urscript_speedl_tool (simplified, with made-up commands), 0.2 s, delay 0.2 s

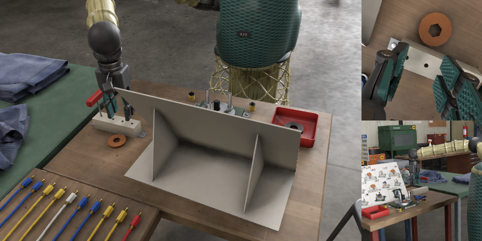R -218 565 775, 0 100 0, -96 0 29, 45. Camera 658, -4 62 78, 100 7 0

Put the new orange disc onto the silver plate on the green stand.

speedl(in_tool([0.097, 0.012, 0.019, 0.02, 0.00, 0.09]), a=5)
rq_move(88)
